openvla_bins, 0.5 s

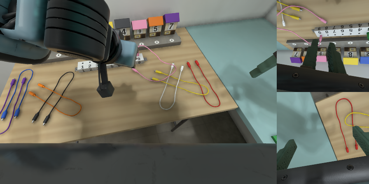R 391 -58 331, -1 43 90, -100 6 -4, 110. L -46 -96 356, 15 -7 99, -96 -23 13, 20. Base. Head 0 60. Camera 444, 0 -50 -87

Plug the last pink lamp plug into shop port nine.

128 128 128 128 128 128 255 128 128 128 128 128 128 46 98 126 104 128 128
